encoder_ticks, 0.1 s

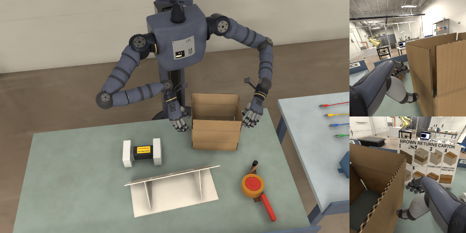R joints 67 52 -98 143 11 -84 133, 424 -114 945, 27 44 -86, 90 -44 6, 65, tips 20 7 124, 22 87 125, 4 87 125, -12 87 121, -28 89 109. L joints 21 57 -35 108 93 -25 -7, 524 166 943, 13 -63 -76, -83 34 -43, 65, tips 18 -7 125, 22 -87 125, 4 -87 125, -12 -88 122, -27 -89 109. Torso joints 720. Base. Camera 1351 -487 2273, -59 20 -79, 37 93 -4
2805,2643,934,3671,2169,1089,3561,65,20,7,124,22,87,125,4,87,125,-12,87,121,-28,89,109,2285,2697,1644,3278,3110,1758,1965,65,18,-7,125,22,-87,125,4,-87,125,-12,-88,122,-27,-89,109,720,0,0,2048

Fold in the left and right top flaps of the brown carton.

2904,2683,986,3673,2404,1162,3503,65,16,7,124,21,87,125,4,86,125,-12,87,122,-27,90,109,2404,2725,1591,3310,2990,1646,2189,65,16,-7,125,21,-86,125,4,-87,125,-12,-87,122,-27,-89,109,720,0,0,2048
